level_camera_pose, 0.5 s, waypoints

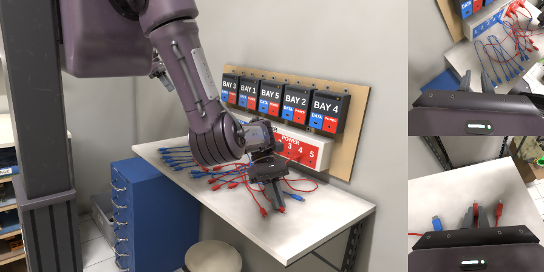R 231 438 738, 29 78 -56, -89 0 -46, 11. L -130 213 1266, 61 79 -9, -15 0 -99, 23. Base. Camera 453, 2 31 95, 100 -5 0
R558609435529578444411500454011 L467553567561579491485500401023 B500500500

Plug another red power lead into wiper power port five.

R558606435530577444412500452000 L468553567
